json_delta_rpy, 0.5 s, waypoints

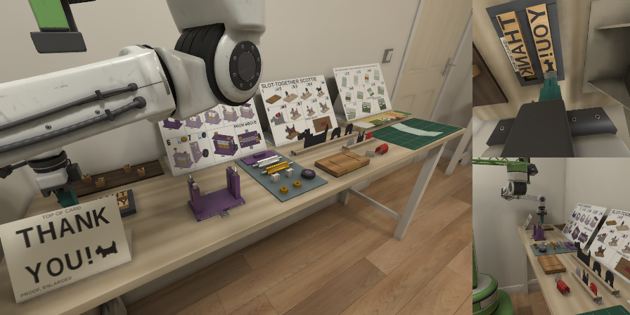R 607 315 62, 1 1 -100, -100 6 -1, 1. Base. Camera 9 172 414, 76 -46 -46, -54 -84 -4

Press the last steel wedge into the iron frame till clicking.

{"arm": {"position": {"x": 15.9, "y": -36.8, "z": 91.2}, "rotation": {"roll": 10.4, "pitch": -14.4, "yaw": 7.0}, "grip": 0.41}, "base": {"forward": 0.2, "left": 0.1, "turn_left": 0.0}}
